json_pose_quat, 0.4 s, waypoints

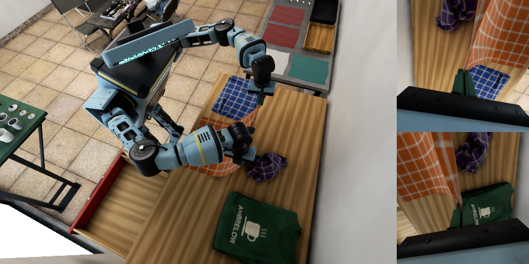R 628 -238 1069, 16 -1 -99, 99 1 16, 2. L 630 85 1088, 17 -1 -98, -98 0 -17, 2. Base. Camera 620 -573 1852, -23 45 -86, 92 38 -5
{"right": {"position": [0.628, -0.238, 1.069], "rotation": [0.061, 0.703, 0.707, 0.055], "gripper": 0.002}, "left": {"position": [0.630, 0.085, 1.088], "rotation": [0.058, -0.704, 0.705, -0.065], "gripper": 0.002}, "base": [0.000, 0.000, 0.000]}

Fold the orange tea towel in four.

{"right": {"position": [0.627, -0.238, 1.069], "gripper": 0.000}, "left": {"position": [0.629, 0.085, 1.089], "gripper": 0.000}}
